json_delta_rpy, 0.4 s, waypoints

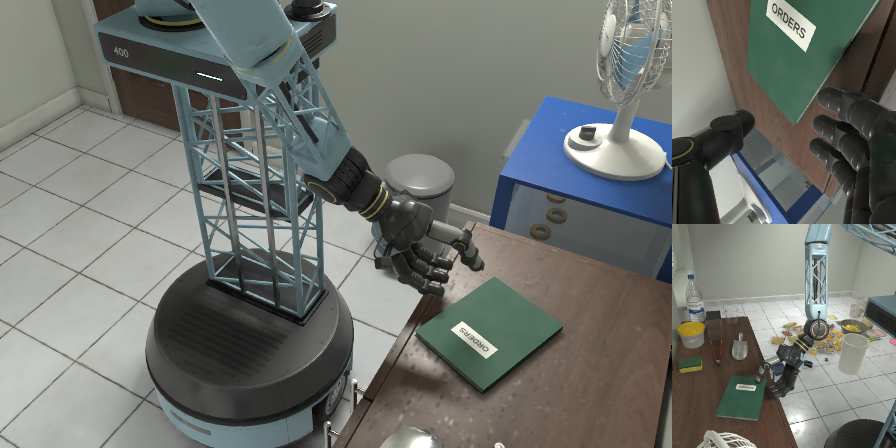R 141 612 84, -23 73 -64, -6 -67 -74, 60, tips 0 -42 176, 30 40 178, 0 40 178, -30 40 178. Camera 911 804 842, -66 -37 -65, -48 88 -1

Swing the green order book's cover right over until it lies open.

{"arm": {"position": {"x": 6.6, "y": 0.8, "z": -17.3}, "rotation": {"roll": 0.0, "pitch": -0.1, "yaw": 0.0}, "thumb": {"thumb_x": 0.0, "thumb_y": -0.5, "thumb_z": 0.1}, "index": {"index_x": 0.0, "index_y": 0.4, "index_z": 0.1}, "middle": {"middle_x": 0.0, "middle_y": 0.4, "middle_z": 0.1}, "ring": {"ring_x": 0.0, "ring_y": 0.4, "ring_z": 0.1}}}
